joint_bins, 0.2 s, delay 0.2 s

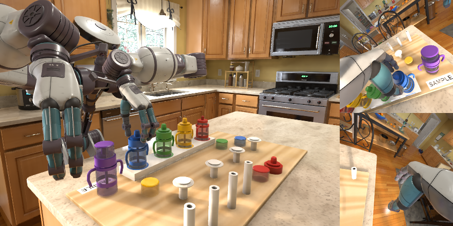R joints 148 62 -112 88 73 -72 56, 838 -507 221, 1 1 -100, 88 -48 0, 80, tips 21 8 154, 34 109 155, 9 108 155. L joints 129 9 -89 105 64 -95 99, 654 -204 150, -1 -2 -100, -100 -8 1, 61, tips 21 -17 153, 33 -98 154, 9 -99 154. Torso joints 403. Base. Camera 1218 -667 373, -65 73 -21, 74 67 0

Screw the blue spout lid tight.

128 126 128 126 129 128 128 172 128 128 128 128 128 128 128 128 128 139 111 114 100 170 112 189 131 128 128 128 128 128 128 128 128 128 127 128 128 128
